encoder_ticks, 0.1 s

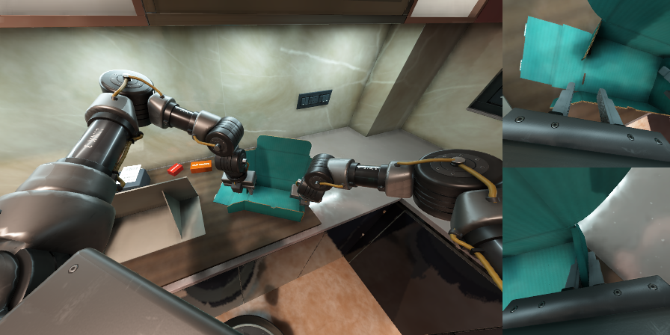R joints 91 -1 -117 81 -56 -24 -16, 624 -1 38, 50 6 -86, 13 -99 1, 9. L joints 105 33 -115 120 -64 -14 4, 510 214 112, 29 -6 -95, 15 -98 10, 40. Torso joints 771. Base. Head 22 42. Camera 124 32 614, 69 28 -67, 37 -93 0
3088,2036,722,2968,1407,1778,1868,9,3242,2425,734,3419,1318,1885,2090,40,771,0,0,2048,2298,2525

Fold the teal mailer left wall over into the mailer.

3074,2037,704,2971,1430,1736,1862,0,3259,2459,726,3478,1275,1964,2108,40,771,0,0,2048,2298,2525
